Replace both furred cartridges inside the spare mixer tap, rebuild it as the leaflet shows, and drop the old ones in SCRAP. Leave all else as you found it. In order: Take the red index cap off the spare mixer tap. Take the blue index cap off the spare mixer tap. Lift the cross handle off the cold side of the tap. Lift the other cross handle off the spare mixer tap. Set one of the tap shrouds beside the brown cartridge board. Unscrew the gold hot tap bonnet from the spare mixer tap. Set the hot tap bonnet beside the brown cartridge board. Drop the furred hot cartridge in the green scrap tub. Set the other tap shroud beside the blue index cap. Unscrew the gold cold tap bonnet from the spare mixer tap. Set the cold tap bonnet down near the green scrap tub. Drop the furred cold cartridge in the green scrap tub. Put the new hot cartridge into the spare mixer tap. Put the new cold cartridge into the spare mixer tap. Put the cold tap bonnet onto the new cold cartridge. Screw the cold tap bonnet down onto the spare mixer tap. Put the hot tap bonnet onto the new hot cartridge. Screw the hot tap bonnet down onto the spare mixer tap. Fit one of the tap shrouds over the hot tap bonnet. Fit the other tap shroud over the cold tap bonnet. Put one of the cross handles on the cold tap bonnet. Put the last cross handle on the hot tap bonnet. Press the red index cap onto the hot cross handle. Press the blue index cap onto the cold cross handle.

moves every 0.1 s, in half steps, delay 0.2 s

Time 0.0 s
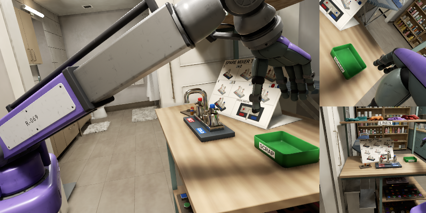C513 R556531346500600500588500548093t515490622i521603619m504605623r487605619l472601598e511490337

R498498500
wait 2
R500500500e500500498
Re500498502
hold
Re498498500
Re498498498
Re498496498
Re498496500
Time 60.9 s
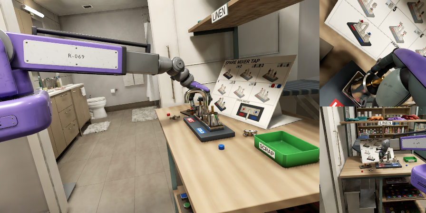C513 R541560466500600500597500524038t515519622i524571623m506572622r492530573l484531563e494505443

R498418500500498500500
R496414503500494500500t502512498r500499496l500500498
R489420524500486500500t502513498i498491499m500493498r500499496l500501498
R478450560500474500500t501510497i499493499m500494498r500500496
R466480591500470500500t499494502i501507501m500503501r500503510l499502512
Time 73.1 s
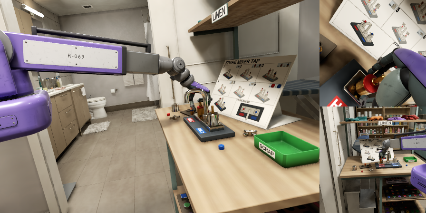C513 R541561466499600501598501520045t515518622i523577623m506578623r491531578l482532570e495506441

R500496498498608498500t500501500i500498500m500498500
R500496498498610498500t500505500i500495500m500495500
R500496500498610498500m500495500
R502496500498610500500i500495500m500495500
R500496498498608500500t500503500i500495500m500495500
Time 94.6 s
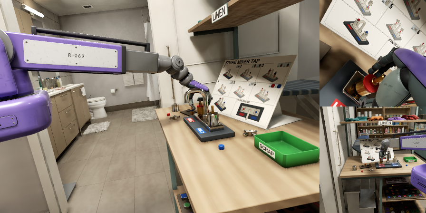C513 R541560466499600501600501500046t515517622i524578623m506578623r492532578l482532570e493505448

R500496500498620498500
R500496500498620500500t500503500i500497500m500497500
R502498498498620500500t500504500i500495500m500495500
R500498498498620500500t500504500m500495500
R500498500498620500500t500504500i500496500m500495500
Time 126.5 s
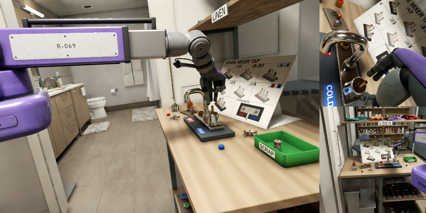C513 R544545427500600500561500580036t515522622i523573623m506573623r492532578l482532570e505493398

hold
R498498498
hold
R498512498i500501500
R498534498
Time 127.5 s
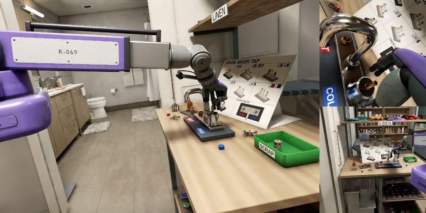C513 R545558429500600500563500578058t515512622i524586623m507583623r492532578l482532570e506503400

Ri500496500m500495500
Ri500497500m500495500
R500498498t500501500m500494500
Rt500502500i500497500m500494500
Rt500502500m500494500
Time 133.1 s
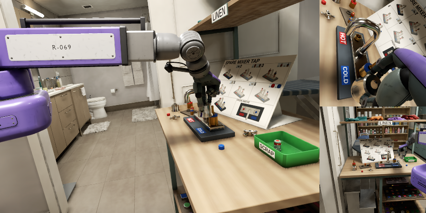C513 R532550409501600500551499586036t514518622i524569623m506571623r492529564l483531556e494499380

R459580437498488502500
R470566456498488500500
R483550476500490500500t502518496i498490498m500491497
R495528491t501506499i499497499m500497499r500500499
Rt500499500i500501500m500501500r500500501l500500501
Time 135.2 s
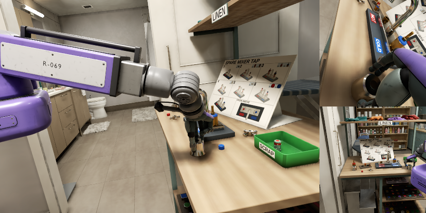C513 R521571394500600500541500591059t515511622i524584623m506585623r492531577l482532569e490513369

R515434524500508500500t500504500i500496500m500496500
R530426544500512500500t500505500i499498500m500497500
R541426565500514500500t499500500i499500500m500499500
R546432574500514500500t500501500i500498500m500498500
R551440580500512500500t500505499i500496500m500496499r500500499l501500500
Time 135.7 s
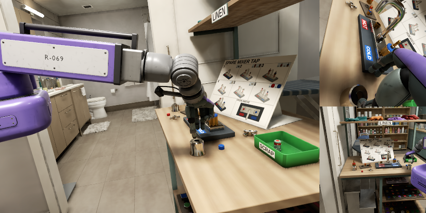C513 R524560398500600500545500589053t515514622i524582623m506582623r492531578l482532570e491504373

R553446582500512498500t500499500i500501500m500499500r499500500
R556454585502514498500t500499500i500501500m500499500
R556464585502514500500t500499500i501500500m500501500l500500501
R546488572502516500500i500499500
R534510554502514498500i500499500
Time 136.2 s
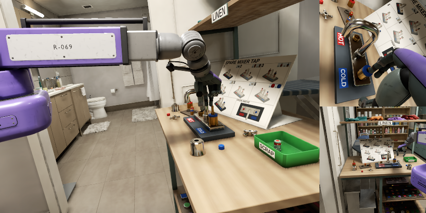C513 R537545417500600499555501584051t515515622i523581623m506580623r491531578l482532570e500493390

R518518528502510498500
R507510509
hold
hold
R498522498
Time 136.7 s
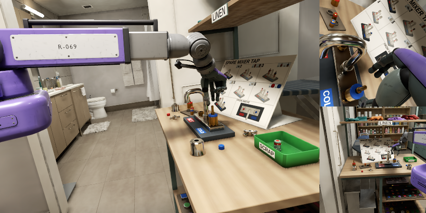C513 R545546429500600500563500578050t515515622i524580623m506580623r491531578l481532570e506493400

R500544498
R500560498
R500558498m500499500
R498548498t500503500i500496500m500497500
R498534498500508500500t500505500i500498500r501500499l501500499
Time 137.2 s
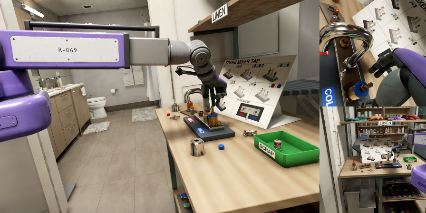C513 R545555429500600500563500578050t515515622i524580623m506580623r491531578l481532570e506502400

R500520498500544500500t500500501i500501500m500499500l501500500
R500508498500582500500t500501500i500498500m500499500
R498498498500602500500t501509498i499493499m500494499r500499497l501500499
R498494500500606498500t500499500i500499500m500501500r499500500l500500501
R500496502498608498500t500497500
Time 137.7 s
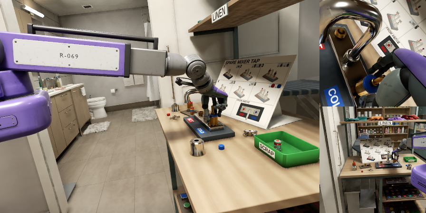C513 R545561428499600500581501559046t515517622i524579623m506578623r492532578l482532570e501506404

R500496502498610498500r500500501
R502496500498614498500
R502496498498616498500t500501500i500499500m500499500l501501500
R502496498498614498500t500505500i500495500m500496500
R502496498498614498500
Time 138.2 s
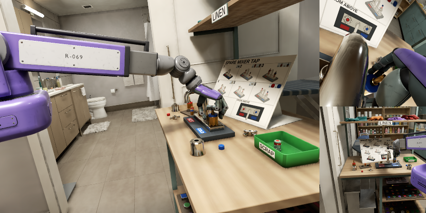C513 R545561429499600501593501464046t515517622i524578623m506578623r491531578l482532571e496506427

R500496498498614500500t500504500i500494500m500496500
R500496500498616500500t500503500i500494500m500496500
R500496500498616502500t500503500i500494500m500496500
R500496498498612502500t500503500i500497500m500496500
R500496498498580502500t500504500i500499499m500496500
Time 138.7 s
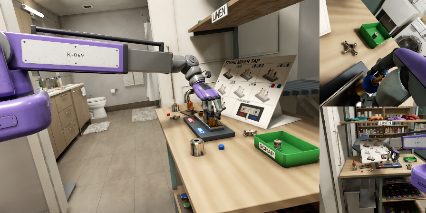C513 R545561429501600501524501403034t515523622i524570623m506572623r491531579l482532570e515507444

R500496498498540502500m500496500
Rt499500500i500498500m500501500
Rt501509498i499492500m500496499r500500498l500500499
Rt502520494i498487498m500491497r500499496l501499496
Rt503523492i498486497m500489496
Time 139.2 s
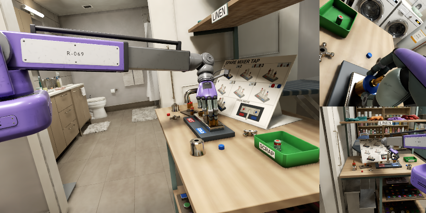C513 R545561429500600500479500402030t515524622i524569623m506570623r491531578l482532570e525507446

Rt503519493i498488497m500492497r500499496l502499496
Rt503521493i498487497m499490497r500499496l502500496
Ri498486497r500499496l501500496
R498496498500494500500t503522493r500499496l501499496
R498496498500482500500t504524492i498485497m500489497r500499496l500499496
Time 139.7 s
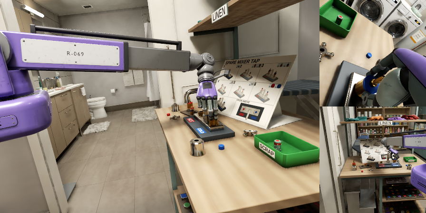C513 R545561429500600500479500402027t515526622i524567623m506567622r492530573l484531563e525507446

R498496498500468500500m500489496r500499496l500500496
R500498498502462500500t503525491i498485496r500499496
R500498498502460500500t501526490i498483496r500499496l500500498
R500496498500462500500t500529488i497482495m500488495r500500496
R500496500500460498500t498529488
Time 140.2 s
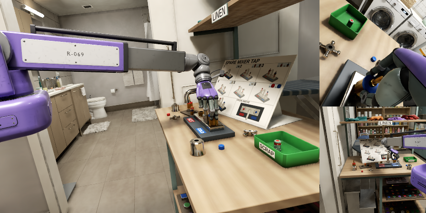C513 R545561429499600500499500400026t519526622i524567623m505566622r492528568l483531558e520507445

R502496500500460498500t496528489i497481495r500500497
R502496500502460498500t494528489r500500497
R502496500500458500500
R502496500500458500500t492527489r500501498
R502496500500456500500
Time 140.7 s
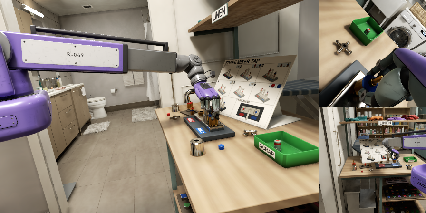C513 R545561429500600500534500406025t522527622i523568623m504565622r492528564l483531557e510507442

R500496498502456498500
R498496498502458498500
R495496497500464500500
R497496496500480500500
hold
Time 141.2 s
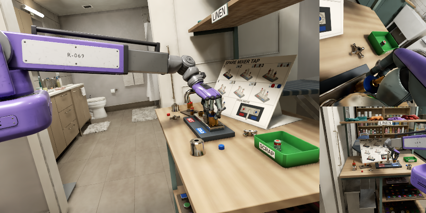C513 R545561429500600499564499423025t513527622i524567623m505568623r492529564l483531557e502506437

hold
R497498496502458502500
R497498496502416502500
R495496497502392500500t504528489i497484496m501486495
R495496497500390500500
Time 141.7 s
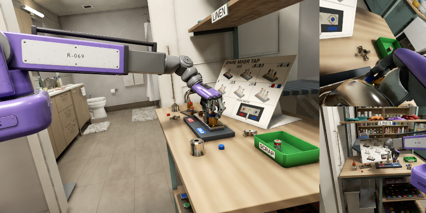C513 R545561429499600500584500445025t512527622i524566623m505568623r492529564l483531557e498506430

R495496497500390500500
R497498496502390500500
R497498494504392499500
R499498496502392500500
R499498496502392500500
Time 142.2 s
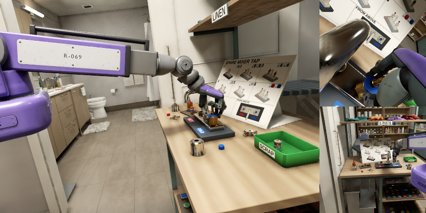C513 R545561429500600499597501524026t513527622i524567623m506568623r492529564l483531557e495505414

R499498496502390502500
R499496496502388502500t504528489i497482495
R500496498502386502500
R500498498502386502500
R500498498501388504500
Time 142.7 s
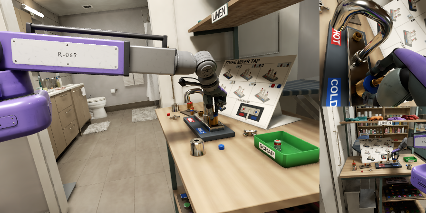C513 R545561429501600499531500595026t514526622i524566623m506568623r492529564l483531557e515506398

R500496498501388504500
R500496498500386502500
R500496498500386502500
R500496500498386502500t504524491i497485496m500488495
R500498500498386502500t501511497i499494499m500495498r500500499
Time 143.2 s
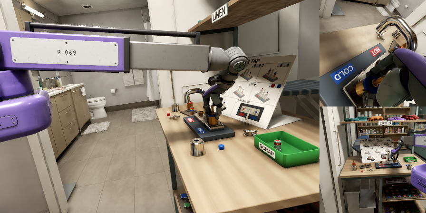C513 R545561429501600500442500581026t514526622i525566623m506568623r492529564l483531557e539506404

R500496500498390502500t499500500i500501500m500501500r500500501
R500496500498422502500t499500500r499500500
R498496500498462502500t499500500m500501500r500500499
R498498498t499499500i499500500m500501500r500500499
Rt499498499i500501500m500502500
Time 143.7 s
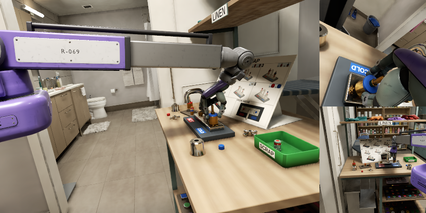C513 R545561429501600500403500523030t514525622i525569623m506570623r492529565l483531557e548506419

Rt500495499i500507499m500506500r500500503l500500502
Rt500493499i499510499m500509500r499501507l500500505
Rt501494500i499508499m500507500r499501506l500501509
R498498498500504500500m500503500l500501506
R498498498500538500500t501499501i500500501r500501503
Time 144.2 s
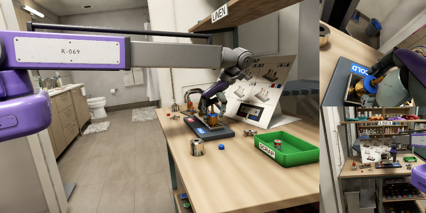C513 R545561429500600500402500522045t514518621i524578623m506578623r492529570l483531562e549507420

R498498498500582500500i500499501r500501503l500501502
R498498498500610500500i500499500r500501503l500501502
R498496498502620500500r499501503l500501502
R498496498502622500500r499501503l500501502
R498498498502622500500r500500503l500500505
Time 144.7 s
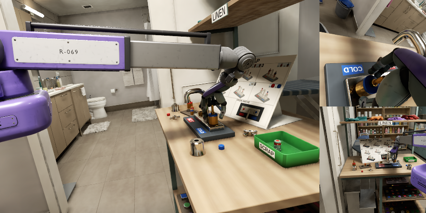C513 R545561429500600499434500575047t515517622i524578623m506579623r492531575l482532566e542506406

R498498498502620498500l500500504
R498498498502620498500l500500502
R498496498500620498500l500500501
R498498498500620498500
R498498500500622498500
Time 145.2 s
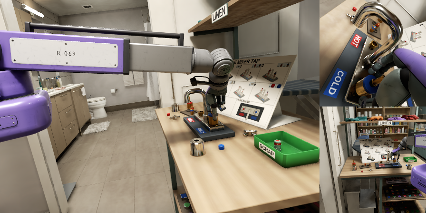C513 R545561428499600499529501596047t515517622i524578623m506579623r492531578l482532570e517506397

R498498500499620496500
R498496500499614496500
R498496500499608496500
R498496502499608496500
R500498502499610496500
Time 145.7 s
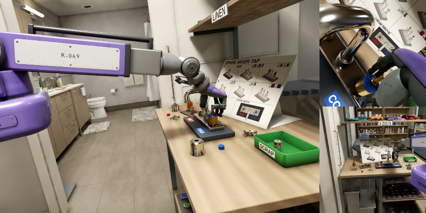C513 R545561428498600500595501530047t515517622i524578623m506579623r492531578l482532570e496505409

R500498500498614498500
R502496500498618498500
R502496500498620498500
R502496500498620498500
R500498498498620500500t500503500i500497500m500496500
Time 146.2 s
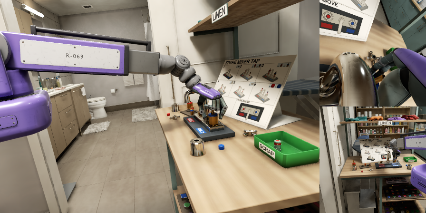C513 R545561429499600501585501448047t515517622i524578623m506579623r492531578l482532570e496505426

R500498498498620500500t500504500i500495500m500495500
R500498498498622502500t500504500m500495500
R500498500498620502500t500504500i500496500m501495500
R500498500498620502500t500504500i500496500m501495500
R500498498498620502500t500505500m500495500
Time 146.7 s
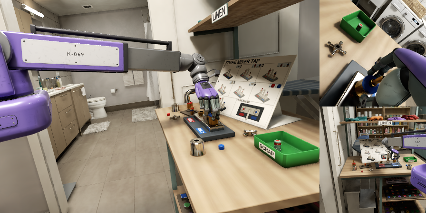C513 R545561429501600501492501400037t515521622i524573623m506573623r492531578l482532570e521506445

R500496498498596502500t500505500i500496500m500495500
R500496498501554504500t500505500m500495500
R498498498500518502500t500500499i500496500m500499499
R498498498t501507498i500499500m500496498r500500499
Rt502515495i499496499m499492497r500499496l501500497
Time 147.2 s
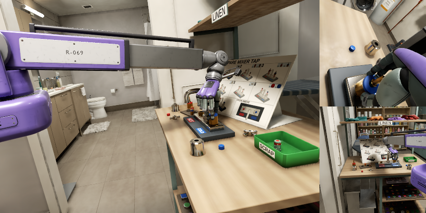C513 R545560429500600500434500425030t514523623i524569623m507569624r492531578l482532570e537507442

Rt503523493i499492498m499489496l502499496
Rt503523493i499491498m499488496r500499496
Rr500499496l502500496
R498496498r500499496l501499496
Rt502522493r500499496l501499496
Rr500499496l501499496
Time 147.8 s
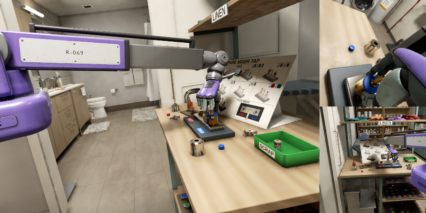C513 R545561429500600500434500425027t515525622i524568623m506568623r492530574l483531565e537507442

Rr500499496l501500497
Rr500499496l501500497
R498496498500492500500i498491498r500499496l500500498
R498496498500456500500
R498496498500414500500r500500497l500501499
R498496498500388500500
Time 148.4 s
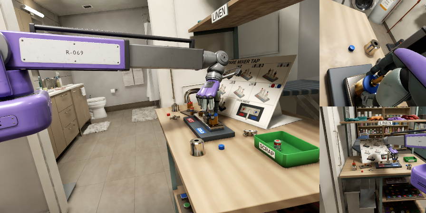C513 R545561429500600500435500424027t515526622i524568623m506568623r492528568l484530559e537507443

R498496498500380500500
R498496498500378500500t500521493r500500497
R498496498500378498500
R498496498500380498500
R498496498502380498500
